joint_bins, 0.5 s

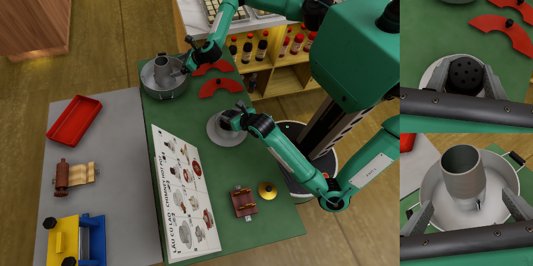R joints 60 69 -74 117 -160 84 94, 605 -468 144, 62 -52 -59, -64 -77 0, 110. L joints 37 14 -52 110 -125 66 -14, 506 -128 123, 15 -79 -60, -98 -19 0, 51. Torso joints 631. Base. Camera 842 344 970, -19 -45 -87, -91 42 -2

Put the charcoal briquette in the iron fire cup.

126 125 128 116 126 118 126 255 128 128 128 128 128 129 129 161 128 128 128 128
